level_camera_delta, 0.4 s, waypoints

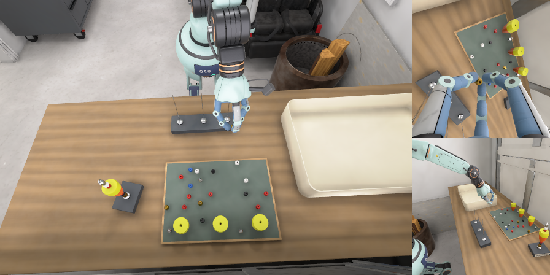R 59 501 295, 7 88 -46, -79 -23 -57, 12, tips 0 -15 146, 10 5 144, -13 9 146. Base. Camera 689, -3 89 46, 100 4 0

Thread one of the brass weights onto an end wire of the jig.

R483461613501498500488t500503499i500500500m502494498 B500500500
